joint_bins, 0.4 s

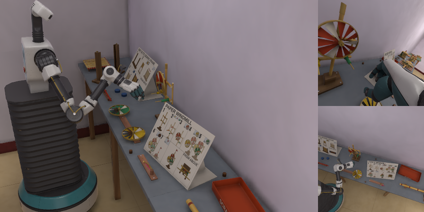R joints 17 37 122 -4 -93 64, 489 -445 993, 39 -11 -91, 51 -80 32, 16, tips 15 25 124, 15 69 125, 6 43 74, -10 40 66, -21 39 59. Torso joints 294. Base. Camera -164 -2173 1917, 36 81 -47, 91 -41 1

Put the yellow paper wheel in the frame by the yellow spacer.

88 173 132 157 153 99 42 128 128 128 128 128 128 128 128 128 128 128 128 128 128 128 128 128 128 128
